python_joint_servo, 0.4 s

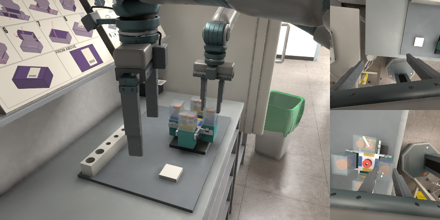R joints 119 43 -123 123 -79 69 -4, 504 -222 1071, 1 0 -100, -97 24 -1, 43. L joints 122 33 -112 90 -64 87 -129, 635 204 1231, 0 0 -100, 0 -100 0, 128. Torso joints 788. Base. Camera 523 620 1484, 15 -88 -45, -99 -16 -2
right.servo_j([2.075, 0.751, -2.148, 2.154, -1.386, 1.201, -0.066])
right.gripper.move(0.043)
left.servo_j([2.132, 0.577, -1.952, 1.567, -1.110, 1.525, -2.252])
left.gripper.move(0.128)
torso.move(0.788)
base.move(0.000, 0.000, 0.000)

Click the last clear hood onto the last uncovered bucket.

right.servo_j([2.066, 0.750, -2.150, 2.155, -1.397, 1.196, -0.062])
right.gripper.move(0.033)
left.servo_j([2.131, 0.577, -1.952, 1.568, -1.110, 1.524, -2.251])
